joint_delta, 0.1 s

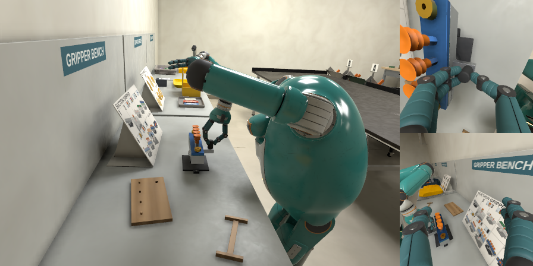R joints 53 59 9 79 -54 85 -140, 523 -285 378, 24 96 -13, 97 -24 3, 126, tips 0 -75 146, 12 74 147, -12 74 147. L joints 116 25 -87 114 -92 81 -48, 337 -54 108, 24 7 -97, -92 -31 -25, 15, tips 0 15 144, 12 -17 147, -12 -17 147. Torso joints 470. Base. Camera 222 1000 536, 15 -93 -35, -98 -18 5

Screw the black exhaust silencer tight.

R501501501501501500501500 L507501495501501497233485t500495499i500508497m500509497 B500500500
